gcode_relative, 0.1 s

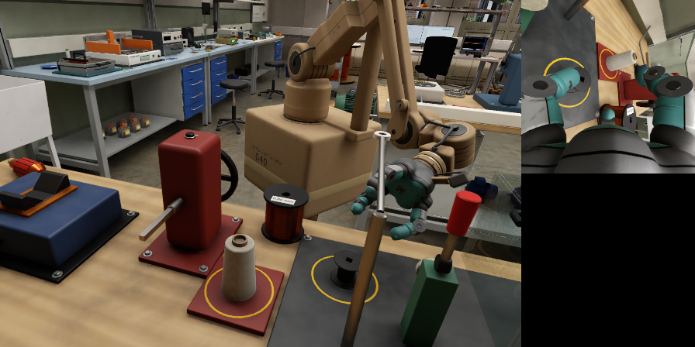R 325 527 153, 92 -3 -39, 17 -87 46, 80, tips 0 -50 120, 44 25 120, -44 25 120. Camera 784 804 459, -52 -73 -45, -82 56 5

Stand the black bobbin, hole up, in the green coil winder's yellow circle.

M2
